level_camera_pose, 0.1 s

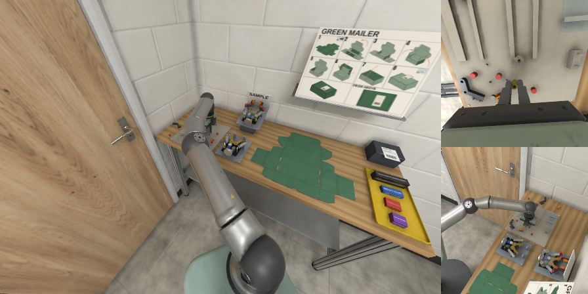R -72 590 748, 0 100 0, 47 0 88, 13. Base. Head -21 44. Camera 627, 0 69 72, 100 0 0
R482648437500600500547500588013 B500500500 E500500

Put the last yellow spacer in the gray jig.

R487640432500600500547500588000 E501500
